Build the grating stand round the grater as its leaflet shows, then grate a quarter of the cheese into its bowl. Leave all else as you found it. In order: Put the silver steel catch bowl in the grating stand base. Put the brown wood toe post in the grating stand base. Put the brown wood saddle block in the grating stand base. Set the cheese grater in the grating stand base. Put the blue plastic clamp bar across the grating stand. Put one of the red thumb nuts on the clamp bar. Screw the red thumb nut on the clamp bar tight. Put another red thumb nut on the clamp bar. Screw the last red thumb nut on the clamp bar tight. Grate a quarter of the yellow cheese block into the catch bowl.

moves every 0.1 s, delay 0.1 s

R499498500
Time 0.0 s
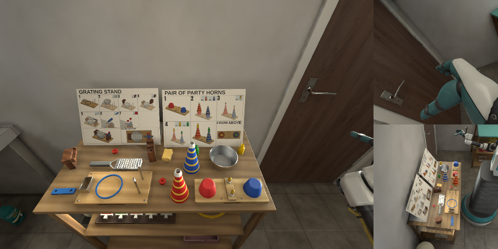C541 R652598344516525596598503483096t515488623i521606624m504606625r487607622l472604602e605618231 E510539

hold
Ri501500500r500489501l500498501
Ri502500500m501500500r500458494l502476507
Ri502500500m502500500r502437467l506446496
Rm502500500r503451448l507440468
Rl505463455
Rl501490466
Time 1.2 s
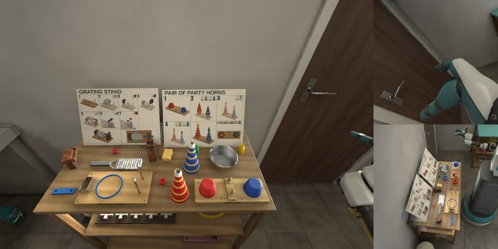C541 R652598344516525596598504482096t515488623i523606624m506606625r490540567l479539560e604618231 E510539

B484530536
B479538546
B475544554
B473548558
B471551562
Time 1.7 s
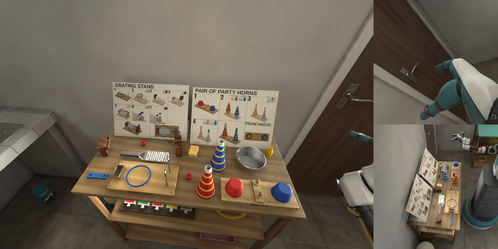C541 R651598344516525596598503483096t515488623i523606624m506606625r490540566l479539560e604618231 E510539

B471550562
B473547559
B475544554
B479538546
B484529535
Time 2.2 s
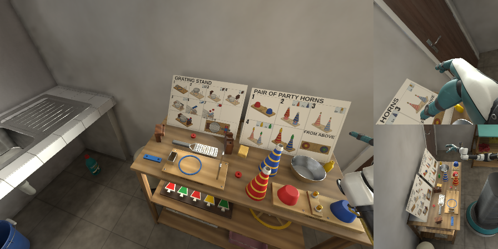C541 R653598344516525595598503482096t515488623i523606624m506606625r490540566l479539560e606618231 E510539

B490519524
B495510512
hold
hold
hold
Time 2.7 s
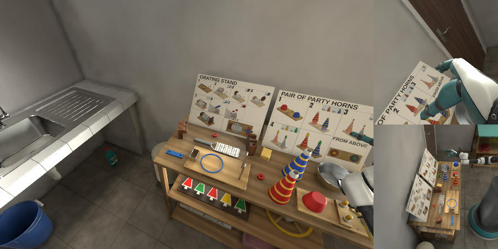C541 R653598344516525595598503482096t515488623i523606624m506606625r490540566l479539560e606617231 E510539

hold
hold
hold
hold
hold
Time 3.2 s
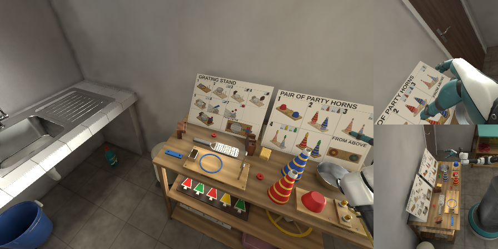C541 R652598344516525596598503482096t515488623i523606624m506606625r490540566l479539560e605618232 E510539

R507512498495501504500t500509501i500488501m500491500
R514526496489502509500t500512501i500485501m500488500
R520535495486502512500t500514501i500487500m500488500
R521537496485502513500t500512500i501489500m500488500
R522539496484502513500t500513500i501488500m500488500
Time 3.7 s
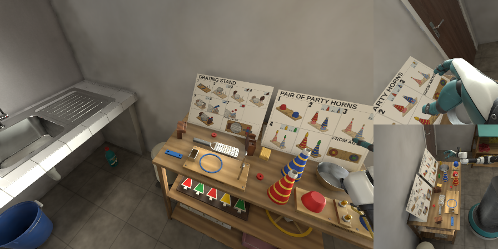C541 R657607343515537592597511480078t515500624i523591625m506595625r490540566l479539560e606616232 E510539

R520540496484502513500t500512500i500488500m500488500
R519540496484503513500t500511500i500488500m500488500
R517539496485503513500t500510500i500495500m500488500
R513537497489502510500t500509500i500495500m500495500
R507532498493501505500t500502500i500497500m500495500
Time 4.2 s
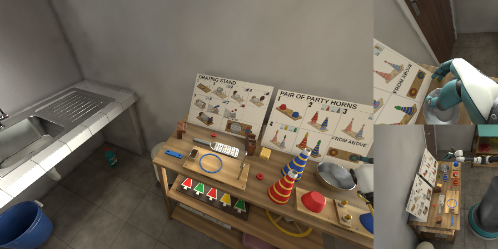C541 R668629341506562578592526471042t515518624i524574625m506575625r490540566l479539560e606615241 E510539

R502520498t500503500
R500506499499500500500t501508498i499495499m500494498r500500499l500500499
Rt500502500i500499500m500499500r500501500
hold
hold
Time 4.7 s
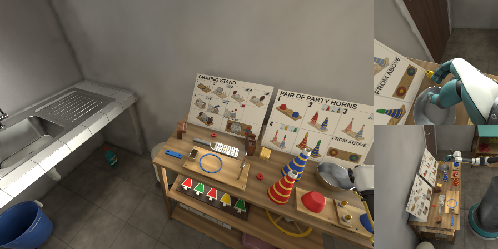C541 R670639340504567574591529469027t516526624i523569625m506569624r490540566l478539559e604616244 E510539

Ri500501500l501500501
hold
R498496499r500499500
R497495499
hold
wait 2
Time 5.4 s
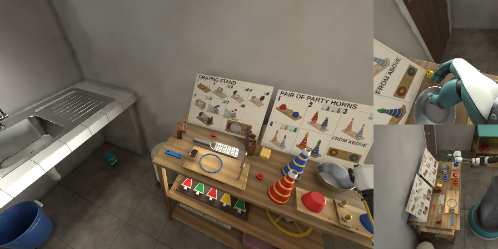C541 R669638340504567574591529469032t515523625i524570625m506570625r490540566l479539560e604616244 E510539

E496500
E479499
R499498499 E449498
E414497
E383497
E364496
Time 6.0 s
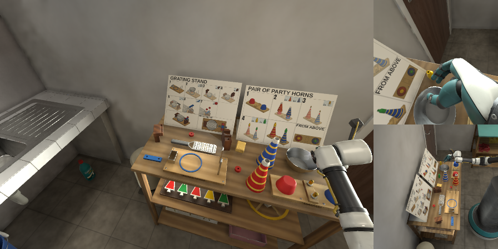C540 R641638374487567573595529490032t515523625i524570625m506570625r490540566l479539560e599616266 E497538

E357496
E365496
E388496
E423497
hold
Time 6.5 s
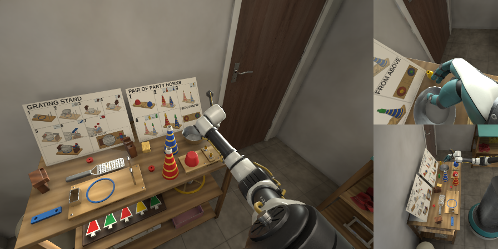C539 R519639429444567548580529552032t515523625i524570625m506570625r490540566l479539560e555617318 E458537

hold
hold
hold
hold
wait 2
R502512500499500500500
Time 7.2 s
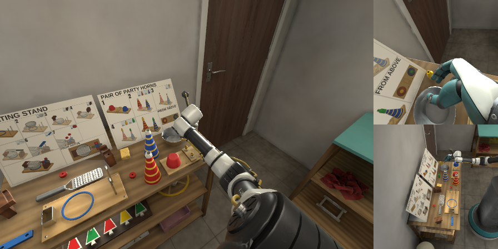C539 R500639430440567543575529560032t515523625i524570625m506570625r490540566l479539560e546617323 E452537

R503525502499501500500
R504533502
R502529501
R502525500
R500519499t500505500i500495500m500495500
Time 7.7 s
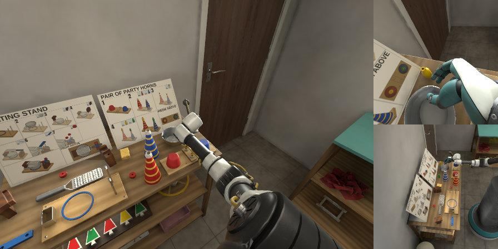C539 R501652431440568542575530559032t515523625i524570625m506570625r490540566l479539560e543619321 E452537

R500515499
R500511498t500505500i500495500m500495500
R500506498t500505500i500495500m500495500
Rt500504500i500495500m500495500
R500498499t500504500i500495500m500495500
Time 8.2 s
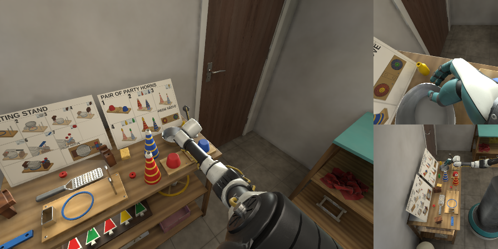C539 R501659431440568542575530559018t515530625i524563625m506563626r490540566l479539560e541621320 E452537

Rt500505500i500495500m500495500
Rt500505500i500495500m500495500
Rt500505500i500495500m500494500
Rt500505500i500494500m500494500
Rt500505500i500494500m500500499
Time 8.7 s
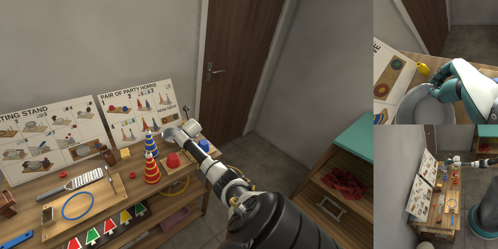C539 R501659431440568543575530559003t515537625i524555626m506555626r490540566l479539560e540621320 E452537

Rt500501499i500498499m500498499
Rt501510496i499496498m500494497r500501498l500500499
Rt502520491i497492495m499489495r500500497l500500497
Rt503526489i497489495m499488494r500500497
Rr500500497l501500497
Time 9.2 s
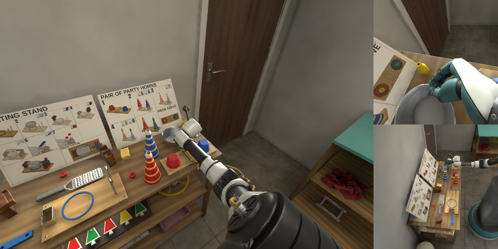C539 R501659431440568542575530559000t515540624i523552625m506553625r490540564l479539558e540621320 E452537

Rr500500497
Rr500500497l501500498
R500494499r500500497l500500498
R500486499
R501476499500499500500r500501497l500500498
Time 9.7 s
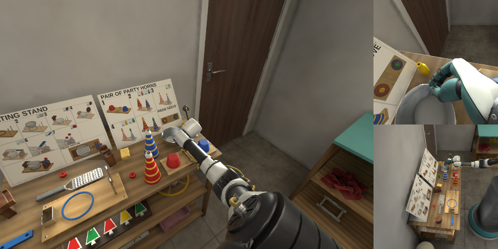C539 R501658431440568543575529559000t515540624i524552625m506553625r491540560l479539554e540621320 E452537

R501469499500497500500
R501461499500493500500
R501451499500489500500t503524489m499487493r499501499l500501499
R501443500500486500500
R500439500500484500500
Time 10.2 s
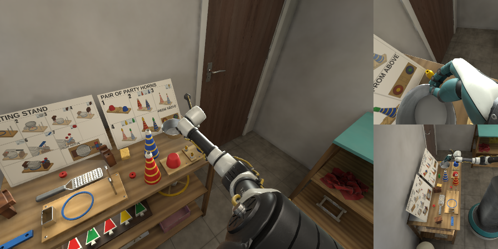C539 R501640431436568536569529567000t515540624i524552625m508553625r490541557l479540552e548616323 E452537

R497439498500484501500i497491496r500501499l500501499
R493440493500484501500
R484446486500484500500
R474455478500483500500
R465470470499484500500
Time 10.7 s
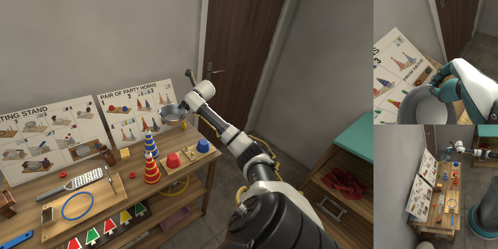C539 R496613428429568518548529583000t515540624i523552625m509553625r490542556l478541551e558601331 E452537

R459481466499484500500
R456492463500484500500t504524489m496487492r500501499l500501499
R456496464500484501500
R455498463500484501500
R455498462500484500500
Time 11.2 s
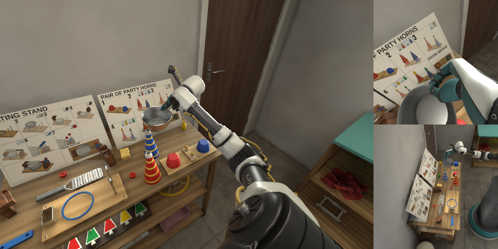C539 R476607410427568498524529593000t515540624i523552625m509553625r490543555l478542551e552604331 E452537

R455498462500484500500
R455498462499484500500
R455498462499484500500
R455498463500484500500t505524489i499492497m496486492
R455498463500484500500
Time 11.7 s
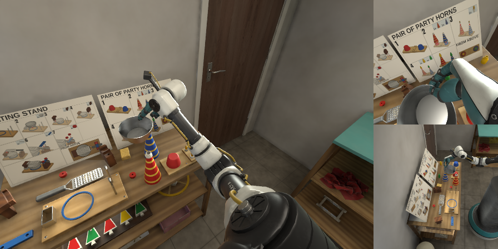C539 R454607391430568478498530596000t515540624i523552625m509553625r490543555l478542550e534614328 E452537

R455498462500484500500
R455498462500484500500
R454498462500484500500m498487493
R454498462499485500500
R454498462499485500500m501488494
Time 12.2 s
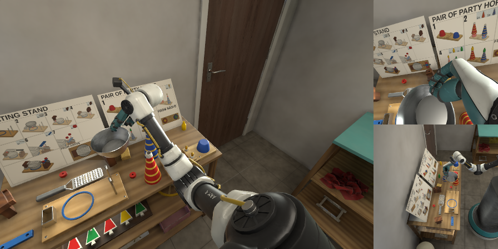C539 R432607373439568460472529592000t515540624i524552625m502552624r490543555l478542550e510618320 E452537

R455498462500484500500m504493497
R456498463500484500500i497490496m503492496
R455498462500485500500t502524489m499489494
R454498462500485501500
R455500462500485500500
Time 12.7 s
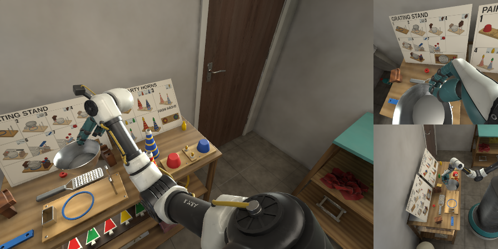C539 R410607354452568445449530581000t517540624i523553625m505552625r490543555l478542550e488615309 E452537

R456505462500484500500
R459515465500484500500
R465529471500485500500
R475542480500485500500
R487550490500485501500
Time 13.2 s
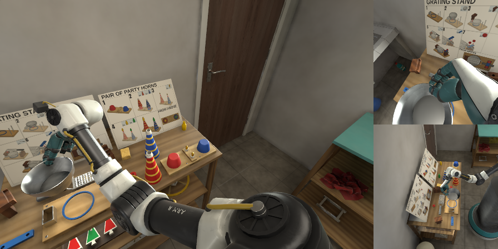C538 R391616338469568434429530564000t516540624i523553625m504552625r490543555l478542550e474609300 E452537

R495555496500485501500
R499555499500486500500
R500550500500489500500
R500542500501493500500t501524489i498490495
R500529500501497500500
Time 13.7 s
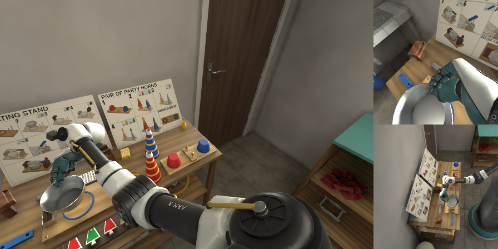C539 R388642336485567428416530545000t516540624i523553625m504552625r490543555l478542550e474607303 E452537

R501514499
hold
R501498499
hold
E502501
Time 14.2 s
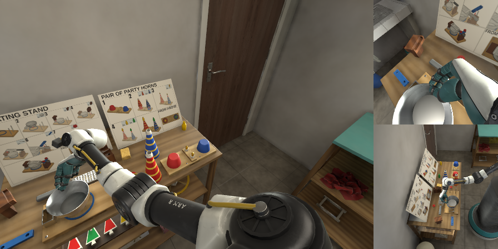C538 R388648336486568428415529544000t516540624i523553625m504552625r490543555l478542550e474606304 E452537

E517502
E546506
E582510
E612513
Rt500524489i498490496 E629515
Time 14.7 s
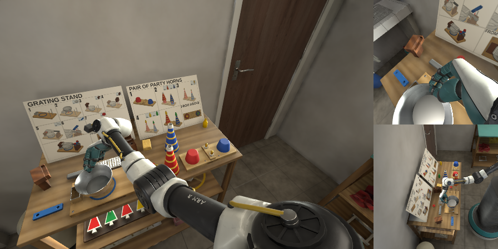C540 R412648357472568432426529561000t516540624i523553625m504552625r490543555l478542550e490605309 E464538

E629515
E612513
E579509
hold
hold
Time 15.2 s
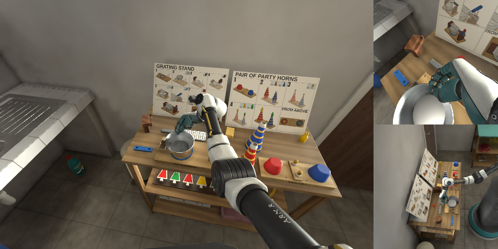C544 R497646386439568459472529591000t515540624i524553625m504552625r490543555l478542550e535604304 E497542

hold
hold
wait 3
R503505499
R506511499499499499500
R505511499
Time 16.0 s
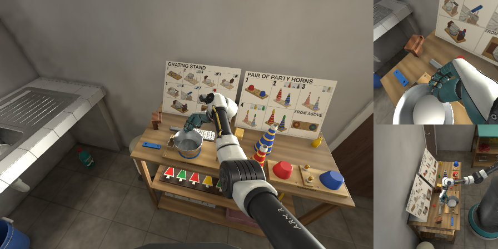C545 R503647387437568462475529592000t515540624i524553625m504552625r490543555l478542550e538604302 E499543

R501505500
R499503499
R499502499
R499502498
R499502498
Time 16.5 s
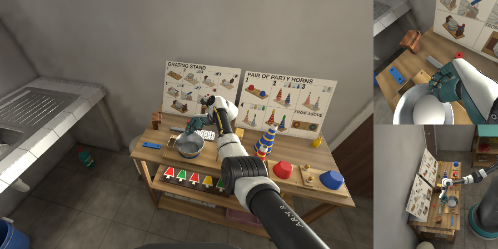C545 R505651387438568460475530592000t515540624i524553625m504553625r490543555l478542550e539602304 E499543

Rt499523489
hold
hold
hold
hold
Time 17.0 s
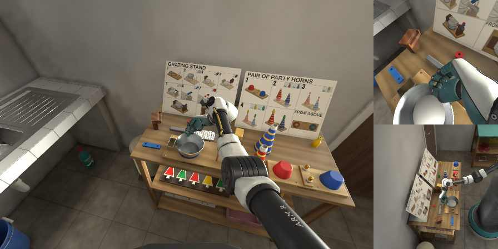C545 R505652387438568461475530592000t515540624i524552625m504552625r490543555l478542550e539601304 E499543

R499499498
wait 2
Rt499512495i499495498m501494497
Rt500499500i500499500m500499500
Rt500498500i500502500m499502500
Rt500497500i500505500m499505500
Rt500495500i501508500m500508500r500499502l500499501
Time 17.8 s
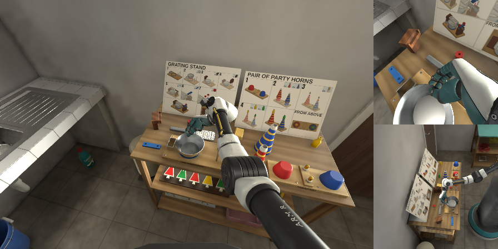C545 R505652387438568460475530592001t515537624i524553625m504553625r490543555l478542550e539602304 E499543

Rt500494500i500507500m501507500r500498506l501498505
Rt500497500m502504500r500499504l500498504
Rr500497504l501499505
Rr500499505l500499504
Rl501499504
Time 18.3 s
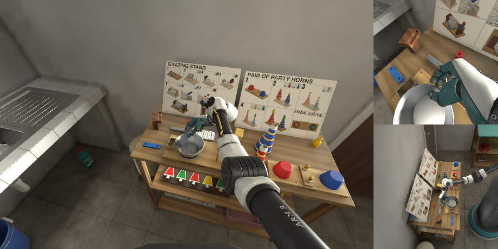C545 R505653387438568460475530592014t515532624i524561625m506561625r490541560l478540555e539602304 E499543

Ri500501501m500501501r500501503l500500502
Rr500500502l500500501
R499495499
R499491499
R499486499
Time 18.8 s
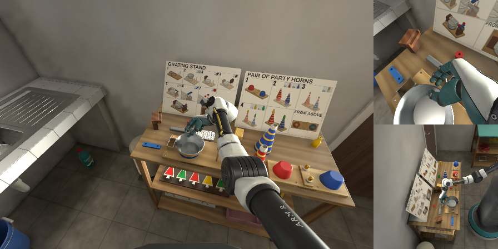C545 R505652387438568460475530592015t515532624i524562626m506562626r490540566l478539559e539602304 E499543

R500483498
R502478499502501501500
R506474500504501501500
R513470503506502501500
R521469506507504502500
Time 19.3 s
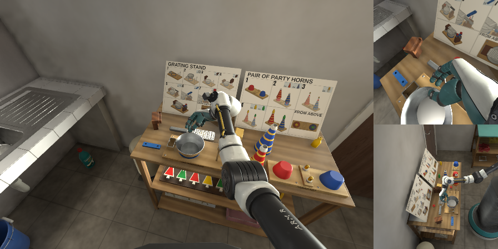C545 R507642387437569464476527593015t515532624i524562626m506562626r490540566l478539559e539604302 E499543

R525472507508504502500t500488501i499511500m500511500
R524477507508504502500t500476501i499523500m500523500
R517485505t500467500i500533500m500529501
R508492502502501501500t500471499i500528499m500528499
R501496500501500500500
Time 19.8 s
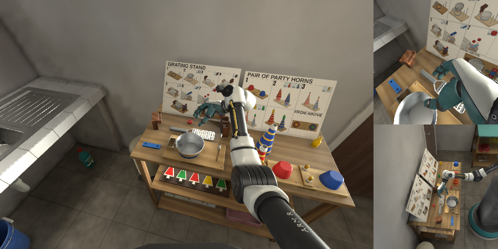C545 R517632391434571475480516597071t515504625i524591627m506589627r490540566l478539559e545607301 E499543

hold
hold
B500501500
B502506500
B505516500
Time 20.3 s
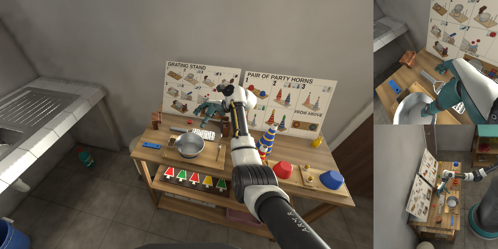C545 R517632391434571476480515597094t515492624i524601625m506601625r490540566l478539559e546607301 E499543

B508529500
B511541500
B513550499
B515557499
B517562500
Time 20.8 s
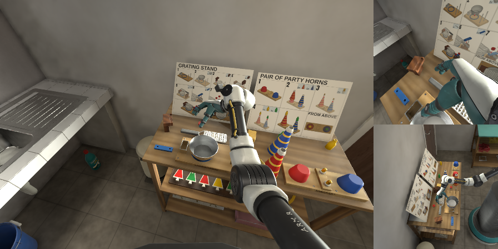C545 R516632391434571475480515597094t515492624i524601625m506601625r490540566l478539559e547607300 E499543

B518565500
B518565499
B517563499
B515556500
B513550500
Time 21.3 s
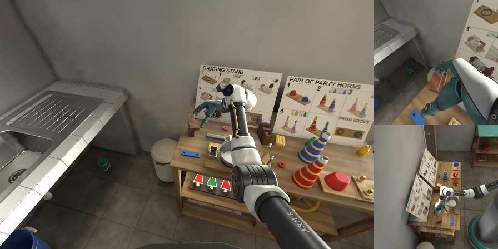C545 R517632391434571475480515597094t515492624i524601625m506601625r490540566l478539559e550607299 E499543

B511539500
B508528499
B504516500
hold
hold
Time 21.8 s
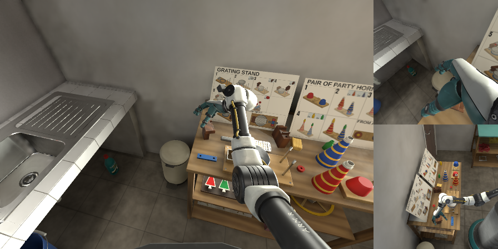C545 R518632391434571475481515597094t515492624i524601625m506601625r490540566l478539559e548607300 E499543

hold
hold
hold
hold
hold
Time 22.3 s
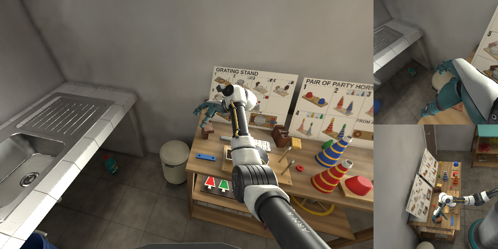C545 R517632391434571475480515597094t515492624i524601625m506601625r490540566l478539559e546607301 E499543

hold
hold
R508492502504502501500
R518486506507504502500
R527484509510505502500
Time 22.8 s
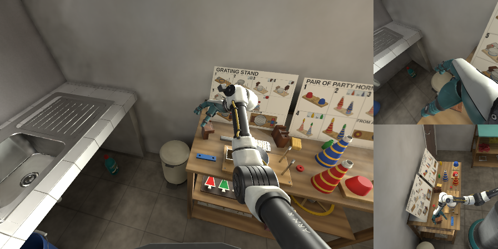C545 R519630392433571479482512598094t515492624i524601625m506601625r490540566l478539559e547608300 E499543

R528489509510505502500
R521501506507503502500
R511511503503502501500
R503511501
R499504500501500500500
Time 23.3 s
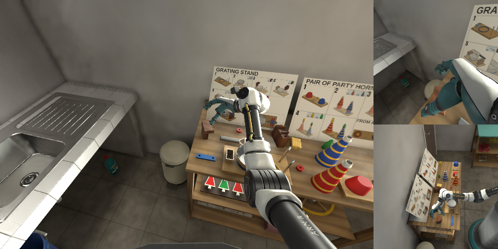C545 R529630396430571491487501599094t515492624i524601625m506601625r490540566l478539559e554610298 E499543

R499499499
hold
hold
R498512498
R498525498
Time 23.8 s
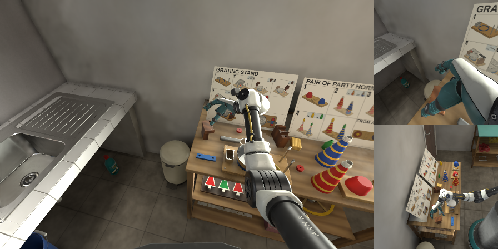C545 R529631397430571491487500599094t515492624i524601625m506601625r490540566l478539559e554610298 E499543

R497532498
R498528499
R499524499
R499519499t500505500i500494500m500494500
R499514499
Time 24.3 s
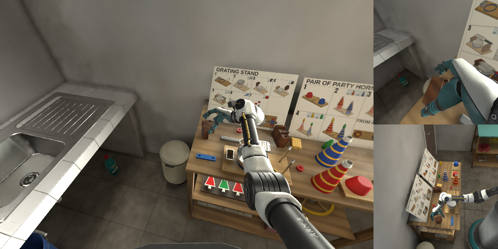C545 R529646396430570491487500599094t515492624i524601625m506601625r490540566l478539559e554611297 E499543

R499511498t500505500i500495500m500494500
R499506499t500505500i500495500m500494500
Rt500505500i500494500m500494500
R499498499t500505500i500495500m500495500
Rt500505500i500494500m500495500
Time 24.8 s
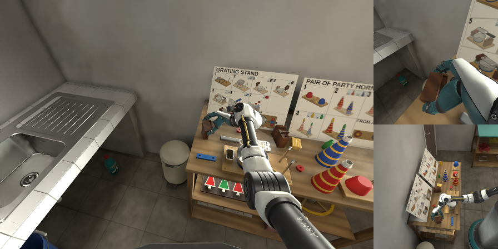C545 R529650396430571491487500599074t515501624i524590625m506591625r490540566l478539559e554611298 E499543

Rt500501500i500499500m501500500
Rt500512501i500494501m500495500r500501499l501500499
Rt501525499i499489500m500489499r500500497l501500497
Rt502534497i499483500m500484498
Ri499483499r500500497l501500497
Rt502533496i499482499m500483498r500500497
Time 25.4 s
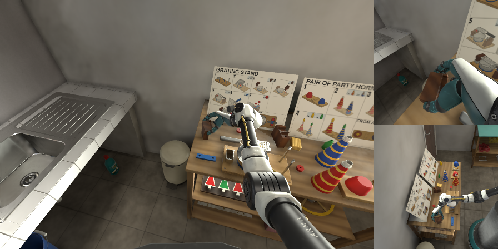C545 R529650396430571491487500599069t515504625i524588626m507589625r491540563l479539556e554611297 E499543

Rl500500498
Ri499483499r499500497l500500498
hold
R499494499r500501497l500501498
R499488499
R501481497
R503476493500502500500m499484497r499501499l500501499
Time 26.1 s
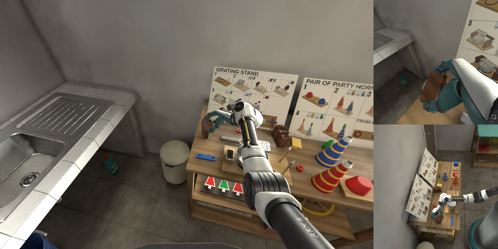C545 R529648396430571491487500599069t516504625i524588626m507588625r491540558l479540552e554611297 E499543

R509473484500504500500
R515473474500508500500
R522475465500510500500r500501499l500501499
R526478458500512500500
R527481455500512500500
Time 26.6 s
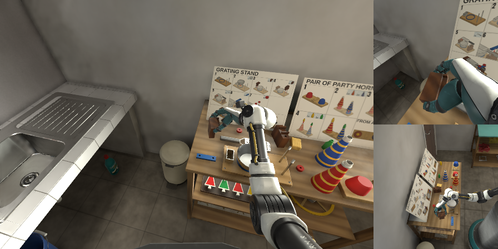C545 R536636386430571500499500600069t516504625i524588626m506588625r490542557l478542551e558621286 E499543

R528484453500513500500
R528487453500512501500
R528492454500512501500
R524500461499509501500
R515512474499505500500
